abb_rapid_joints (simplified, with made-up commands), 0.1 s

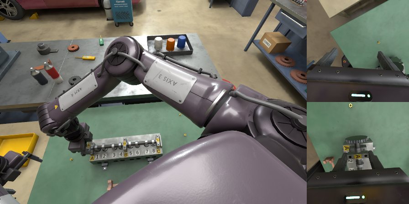R joints 90 -10 -125 68 -57 12 -68, 467 71 148, 0 0 -100, 86 -51 0, 56. L joints 12 -5 22 99 -28 -109 35, 480 306 181, 0 0 -100, 50 -87 0, 110. Torso joints 836. Base. Head -36 54. Camera 116 -41 792, 47 -35 -81, -59 -81 0
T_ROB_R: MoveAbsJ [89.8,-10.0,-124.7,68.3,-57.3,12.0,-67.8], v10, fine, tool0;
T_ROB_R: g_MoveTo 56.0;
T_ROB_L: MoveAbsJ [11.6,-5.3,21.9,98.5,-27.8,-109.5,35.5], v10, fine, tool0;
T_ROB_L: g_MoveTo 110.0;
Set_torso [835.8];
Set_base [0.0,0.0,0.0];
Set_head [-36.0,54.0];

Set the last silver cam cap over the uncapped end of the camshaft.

T_ROB_R: MoveAbsJ [89.5,-10.1,-124.9,68.0,-57.2,11.9,-67.9], v20, fine, tool0;
T_ROB_R: g_MoveTo 46.0;
T_ROB_L: MoveAbsJ [11.6,-5.3,21.9,98.6,-27.8,-109.5,35.5], v10, fine, tool0;
Set_base [-0.1,-0.1,0.0];
